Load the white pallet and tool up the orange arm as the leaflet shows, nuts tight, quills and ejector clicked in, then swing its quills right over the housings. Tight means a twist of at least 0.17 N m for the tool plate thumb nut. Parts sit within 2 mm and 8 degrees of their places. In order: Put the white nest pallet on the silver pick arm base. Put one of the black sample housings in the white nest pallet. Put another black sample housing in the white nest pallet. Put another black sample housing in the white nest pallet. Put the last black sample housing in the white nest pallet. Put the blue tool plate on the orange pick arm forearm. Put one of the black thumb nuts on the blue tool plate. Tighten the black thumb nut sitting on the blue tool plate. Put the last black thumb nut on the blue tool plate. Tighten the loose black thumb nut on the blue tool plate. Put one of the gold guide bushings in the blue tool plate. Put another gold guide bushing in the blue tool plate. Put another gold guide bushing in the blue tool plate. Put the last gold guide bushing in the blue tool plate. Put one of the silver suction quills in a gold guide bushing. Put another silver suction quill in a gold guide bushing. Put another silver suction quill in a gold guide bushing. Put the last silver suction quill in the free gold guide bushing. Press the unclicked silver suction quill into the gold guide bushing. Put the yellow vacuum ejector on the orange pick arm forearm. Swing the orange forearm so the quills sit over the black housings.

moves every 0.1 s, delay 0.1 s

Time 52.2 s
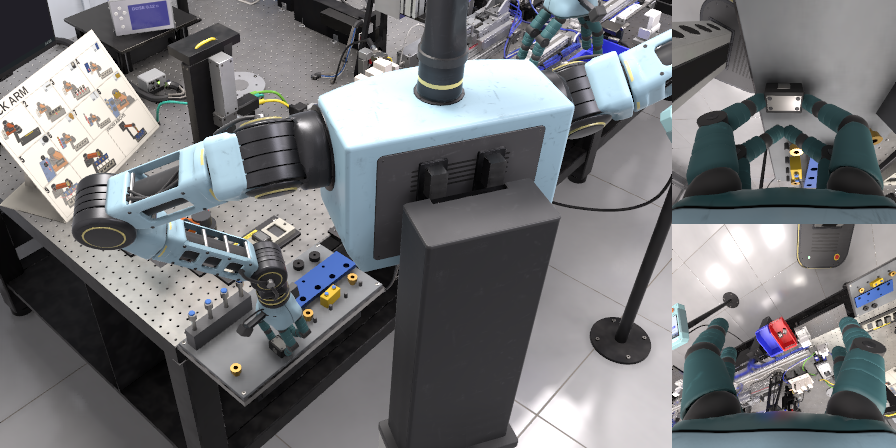C542 R602672554500600500405500470112t519434631i519566631m481566631r481434631e653628498 L477790491511599511431500572032t518524630i519476631m481494625r481506625e416687464

hold
L500491500
L500482504
L499476520500499500500e496488506
L497477539e497488516
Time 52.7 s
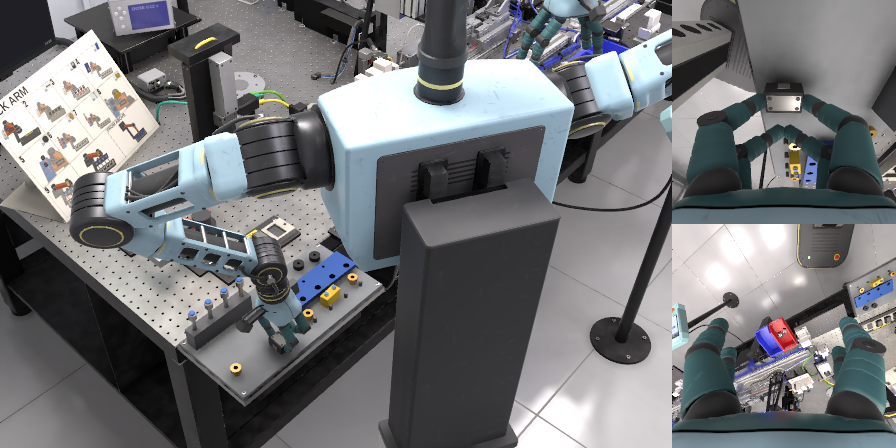C542 R602672554500600500405500470112t519434631i519566631m481566631r481434631e653628498 L477788491511599511431500572032t518524630i519476631m481494626r481506625e416686464

L495482557e501492528
L494488568500499500500e505497535
L494492573e508498540
L494493574500499500500e511499542
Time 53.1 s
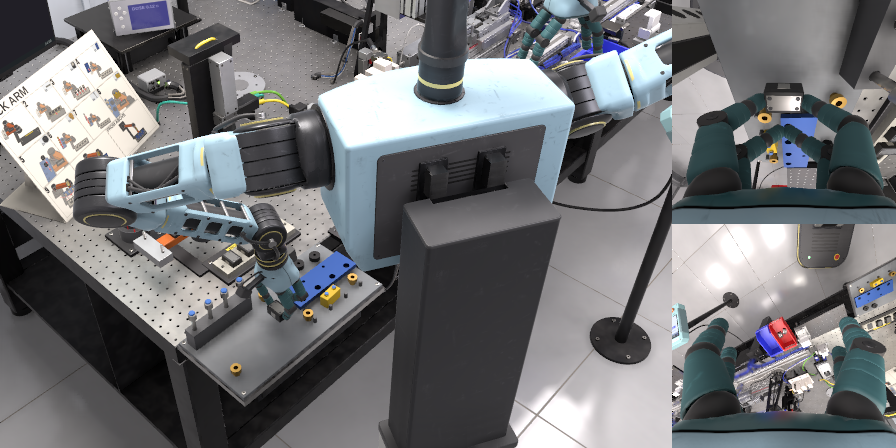C542 R602672554500600500405500470112t519434631i519566631m481566631r481434631e653627498 L476782507511599511430500571032t518524630i519476631m481494626r481506625e416683471

L495493574500499499500e514500542
L494493574e516500541
L494493574500499500500e519500541
L494493574500498500500e523501541
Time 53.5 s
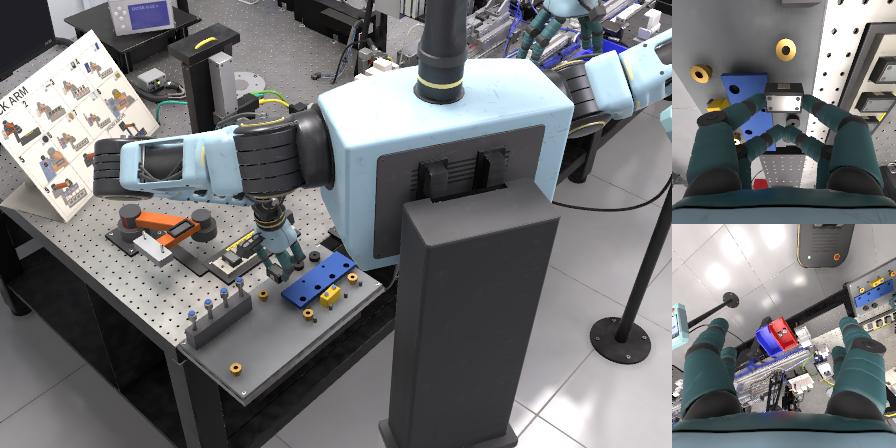C542 R602672554500600500405500470112t519434631i519566631m481566631r481434631e653628498 L474780534511599510429501570032t518524630i519476631m481494626r481506625e420683484

L494494574e526502541
L494494574
L494500571501499500500
L495506566
